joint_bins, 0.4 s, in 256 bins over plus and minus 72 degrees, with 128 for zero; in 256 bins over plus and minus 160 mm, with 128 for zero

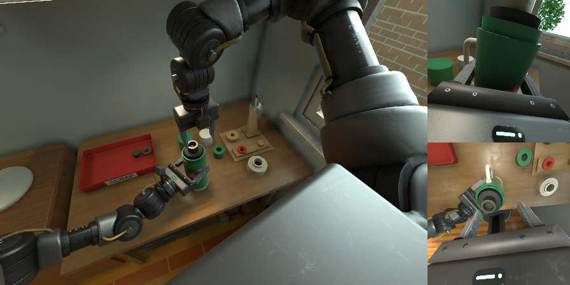R joints 121 28 -112 124 -69 18 8, 437 -193 269, 0 0 -100, -7 -100 0, 78. L joints 56 10 -112 92 31 -3 -125, 449 -184 129, 26 -97 1, -97 -26 0, 83. Torso joints 748. Base. Camera 115 -41 660, 55 -35 -76, -54 -84 0

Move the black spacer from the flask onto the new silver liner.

120 122 127 124 130 121 138 180 128 128 128 128 128 128 128 170 128 128 128 128
